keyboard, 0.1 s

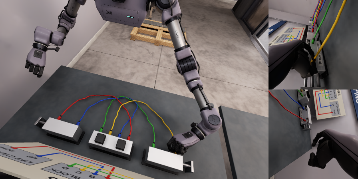R -507 538 480, -50 79 -36, 43 -13 -89, 11, tips 15 28 109, 23 65 110, 5 44 74, -11 40 66, -27 37 59. L 258 648 106, -26 70 -66, 96 26 -10, 2, tips 15 -34 108, 22 -57 109, 5 -45 62, -12 -43 55, -28 -40 51. Base. Camera 700, 7 79 60, 100 -9 0

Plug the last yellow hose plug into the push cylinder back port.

L> d1 f1 w2 x2
